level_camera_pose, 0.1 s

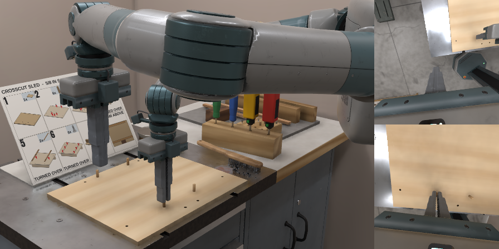R -55 582 1131, 0 100 0, 70 0 72, 6. L -164 367 866, 0 100 0, 66 0 75, 0. Base. Camera 624, 0 32 95, 100 -1 0
R486645533500600500570500572006 L459592467500600500566500575000 B500500500

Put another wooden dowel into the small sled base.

R486648533500600500570500572000 L459592466500600500566500575000
